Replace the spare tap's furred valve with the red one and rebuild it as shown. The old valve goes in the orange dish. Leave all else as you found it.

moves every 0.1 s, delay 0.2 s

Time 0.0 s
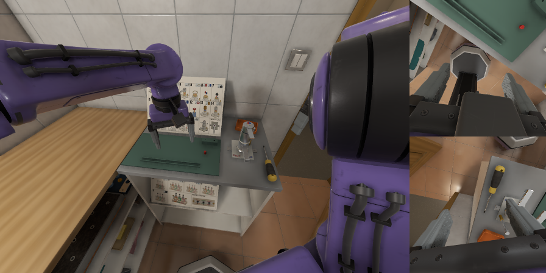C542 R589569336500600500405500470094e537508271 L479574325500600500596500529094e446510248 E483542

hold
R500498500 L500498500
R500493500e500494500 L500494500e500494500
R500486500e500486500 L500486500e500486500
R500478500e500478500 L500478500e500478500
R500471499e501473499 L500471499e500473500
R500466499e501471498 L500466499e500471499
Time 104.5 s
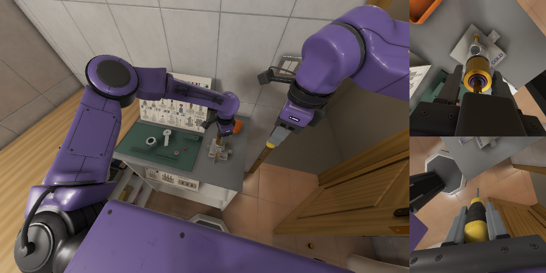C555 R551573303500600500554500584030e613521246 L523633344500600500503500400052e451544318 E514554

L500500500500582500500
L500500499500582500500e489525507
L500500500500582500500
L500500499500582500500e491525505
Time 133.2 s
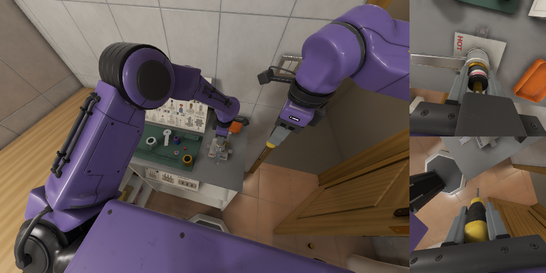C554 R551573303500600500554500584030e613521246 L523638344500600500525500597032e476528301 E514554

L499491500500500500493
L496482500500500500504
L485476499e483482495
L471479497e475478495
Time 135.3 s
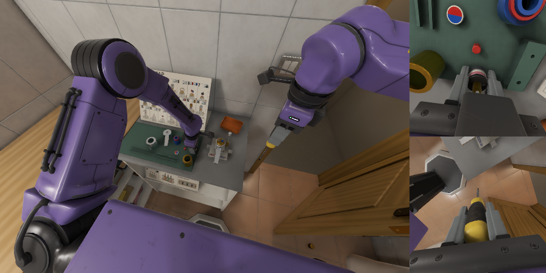C555 R551573303500600500554500584030e613521246 L488657341500600500525500597032e461529308 E514554

hold
hold
L500494500
L500482500
L500467500
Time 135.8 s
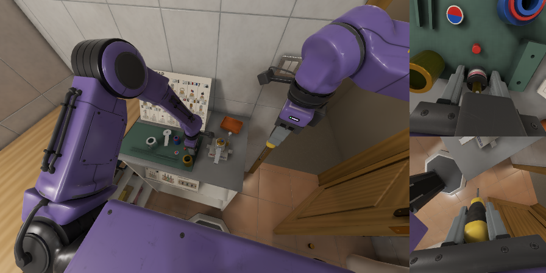C555 R551573303500600500554500584030e613521246 L488657341500600500525500597046e461529308 E514554

L500454499
L503448499e482470478
L510448500e485473479
L525453502500500500478
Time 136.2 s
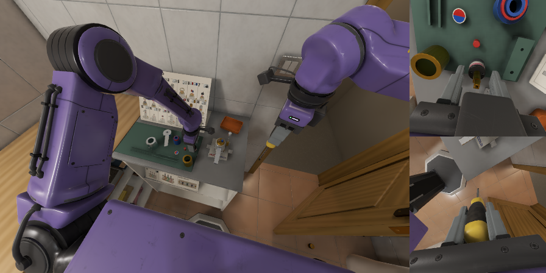C555 R551573303500600500554500584030e613521246 L488645341500600501525499597046e458521303 E514554

L544459505
L561468506
L572478507
L569490506e536518503
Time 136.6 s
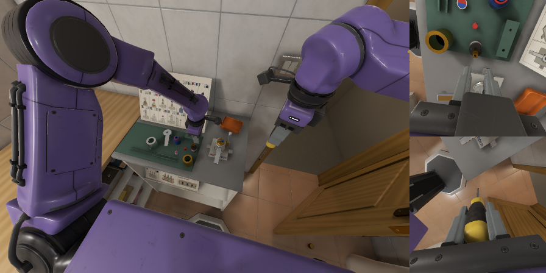C555 R551573303501600500554500584030e613521246 L497632342500600501525499597024e457516299 E514554

L556502504e531521507
L537507502e521518507
L519507501e513511504
L507504501
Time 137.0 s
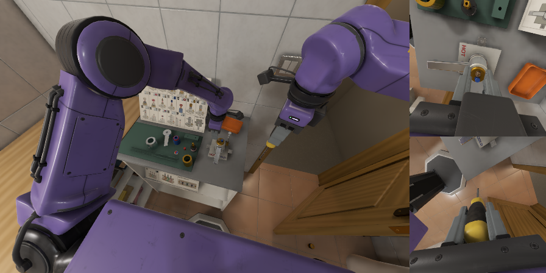C555 R551573303500600500554500584030e612521246 L516628344499600500525500597024e468520298 E514554

hold
hold
hold
L499508500
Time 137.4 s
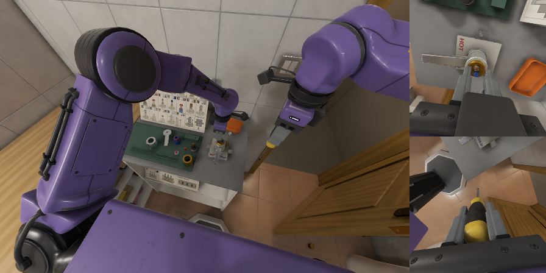C555 R551573303500600500554500584030e613521246 L520630344500600500525500597024e471523300 E514554

L499516499
L499523499
L500524499
L500517500
L500510500500500500484
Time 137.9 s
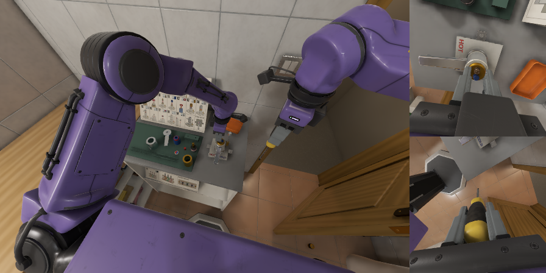C555 R551573303500600500554500584030e613521246 L520634344500600500525500597024e472525300 E514554

L500503500
hold
hold
L500499500500500500497
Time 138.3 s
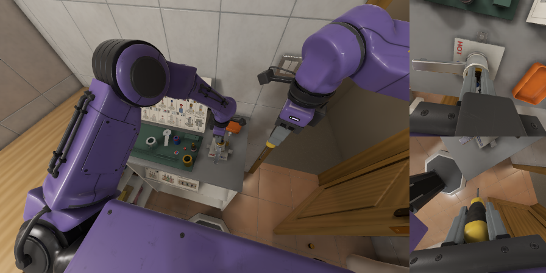C555 R551573303500600500554500584030e613521246 L520638344500600500525500597011e474527302 E514554

L500488500
L501476502501500500500
L506465511504500499500
L513464522507500498500
L523473540511500497500
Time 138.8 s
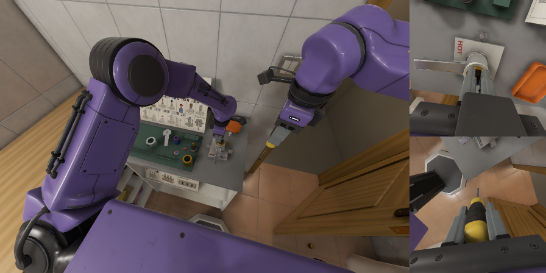C555 R551573302500600500554500584030e613521246 L520634344500600501525499597011e473524299 E514554

L533487556513500496500e516522509
L539504567515500496500e524539517
L541519571516500496500e526554522
L539534568516501496500e525565523
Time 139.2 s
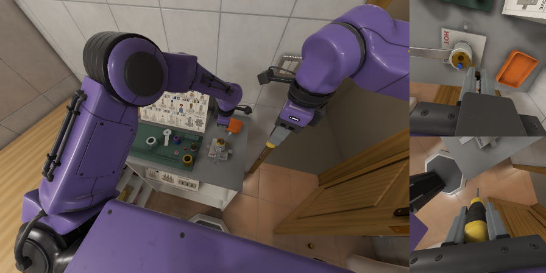C554 R551573303501600500554500584030e613521246 L526626354502599510525490596011e475525300 E514554

L536544561517501496500e523572519
L527547546515500496500
L518544530513500496500
L509530515
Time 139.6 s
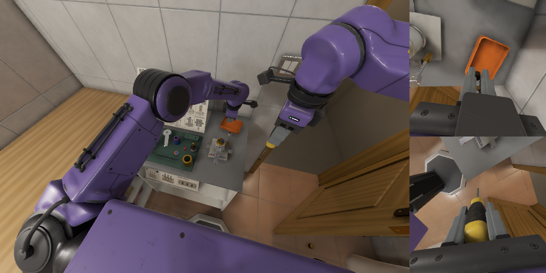C555 R551573302500600500554500584030e613521246 L537634375506597525524474593011e482544306 E514554

L504517506
hold
hold
hold
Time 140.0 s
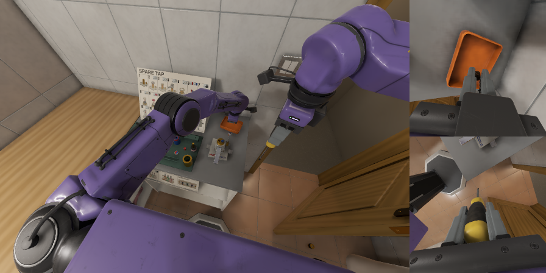C555 R551573303500600500554500584030e613521246 L542645383509593536523463590011e486557308 E514554

hold
L500508501
L500516500
L500523500
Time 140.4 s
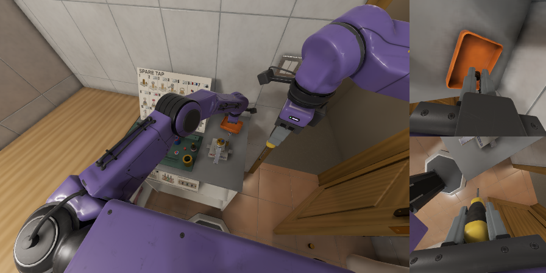C555 R551573303500600500554500584030e613521246 L542646383509593536523463590010e487557308 E514554

L500523500
L500520500
L500515500
hold
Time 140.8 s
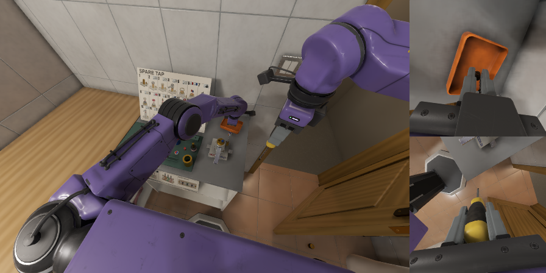C555 R551573303500600500554500584030e613521246 L542651383509593536523463590010e487562308 E514554

hold
L500501500
hold
hold
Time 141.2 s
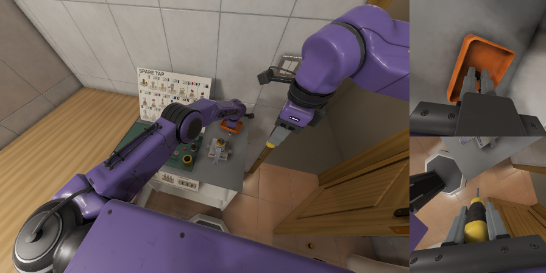C555 R551573303500600500554500584030e613521246 L542655383509593536523463590010e487565308 E514554

hold
L500500499500500500511
hold
hold
hold
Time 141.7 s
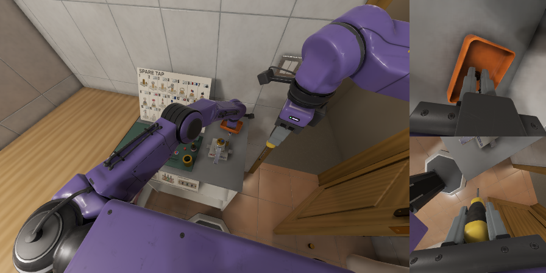C555 R551573303500600500554500584030e613521246 L542655383509593536523463590021e488565308 E514554

L499494500
L499483500
L495471498499500500500e493472502
L487462492497500501500e487458502
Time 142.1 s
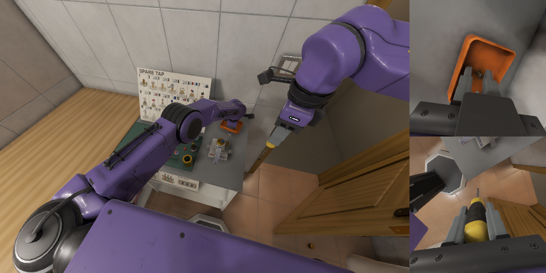C555 R551573303500600500554500584030e613521246 L542655383509593536523463590021e488565308 E514554

L473460484495500501500
L457461474492500502500
L444466466491500502518
L436472461490500503500
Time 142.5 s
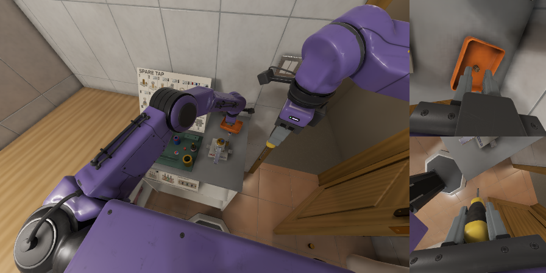C555 R551573303500600500554500584030e613521246 L538644381509594534523465591021e484553309 E514554

L433479458490500503500
L431485457489500503500e453454491
L430491456489500503500e451461492
L429496457489500503500e451468492
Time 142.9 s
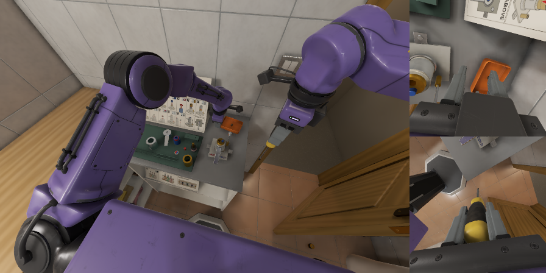C555 R551573303500600500554500584030e613521246 L519635369507597525524474594039e473532306 E514554

L429502457489500503500e454475492
L429509457489500504500e456482493
L433517458489500503500
L439527461490500503500
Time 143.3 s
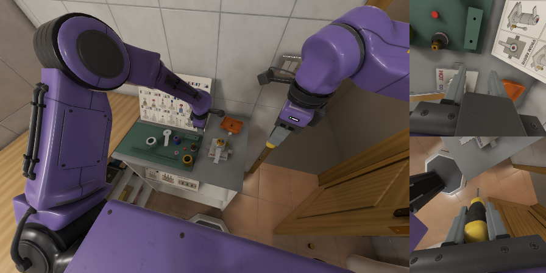C555 R551573303500600500554500584030e613521246 L497634356504599514525485596039e458521303 E514554

L450535468491500503500
L466538478492500503500
L480532487494500502500
L491520494
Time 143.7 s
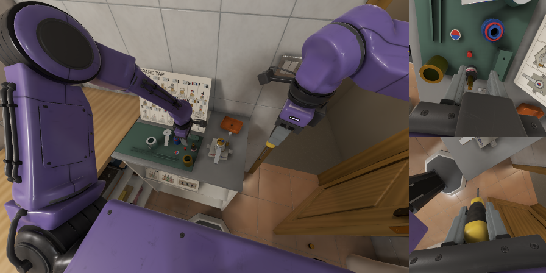C555 R551573303500600500554500584030e613521246 L478643343501600503525497597039e447520304 E514554

hold
L499503499
hold
hold
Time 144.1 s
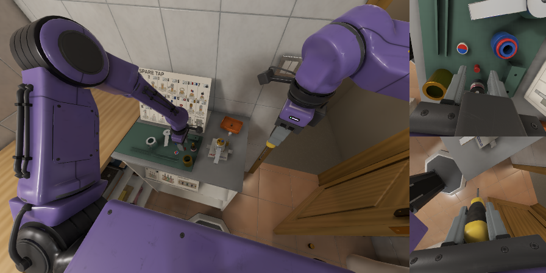C555 R551573302500600500554500584030e613521246 L475648342500600500525500597039e447523306 E514554

L500506500500500500484
L500512500
L500517500
L500518500
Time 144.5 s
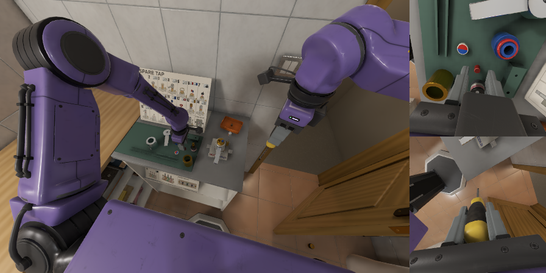C555 R551573303500600500554500584030e613521246 L475650342500600500525500597023e447524307 E514554

L500514500
hold
hold
hold
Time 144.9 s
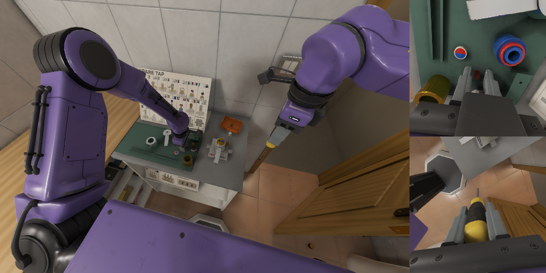C555 R551573302500600500554500584030e613521246 L475655342500600500525500597023e449526309 E514554

hold
L500500500500500500484
hold
hold
hold
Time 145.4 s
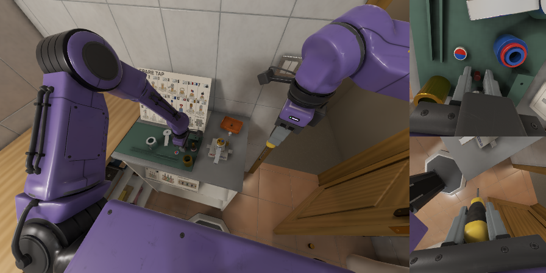C555 R551573303500600500554500584030e613521246 L475655342500600500525500597012e449527309 E514554

L500494500e495496498
L501483500e492490493
L505468500e489481486
L511452500e489473478
L523443500e495472476
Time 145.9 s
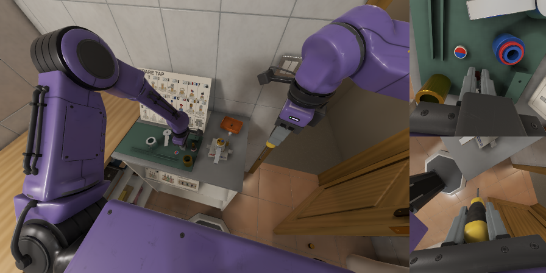C555 R551573302500600500554500584030e613521246 L475652342500600500525500597011e448526308 E514554

L537442501e503475477
L551451502e516484483
L563463503e527494491
L570477503e537504498
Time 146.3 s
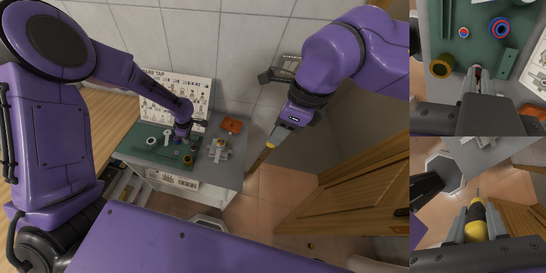C554 R551573303501600500554500584030e613521246 L485634342500600500525500597011e448516300 E514554

L574489503e543512503
L571500502e545519506
L564510502e543523507
L549517501e535524508
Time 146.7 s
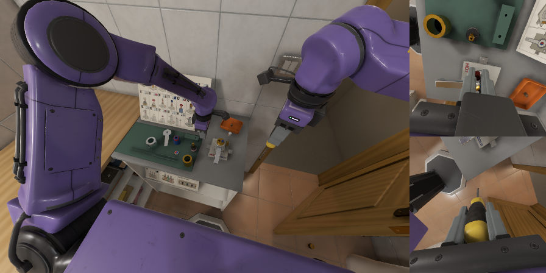C555 R551573303500600500554500584030e613521246 L507628343499600500525500597011e460519300 E514554

L531521501e524520508
L515519501e513514506
hold
hold
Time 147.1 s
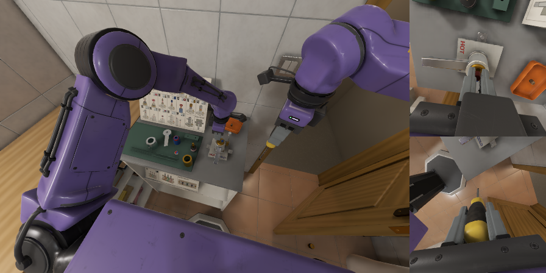C555 R551573303500600500554500584030e613521246 L519633344500600500525501597011e468524302 E514554

L499502500
hold
hold
hold
hold
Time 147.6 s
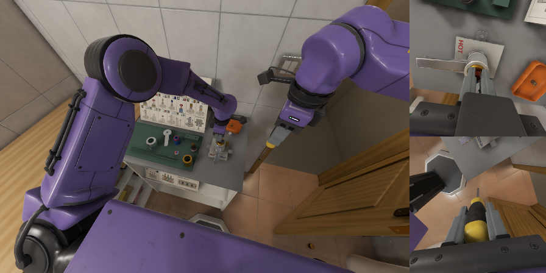C555 R551573303500600500554500584030e613521246 L520635344500600500525500597011e470526303 E514554

L500502500
L500505500
L500507500
L500508500
L500507500
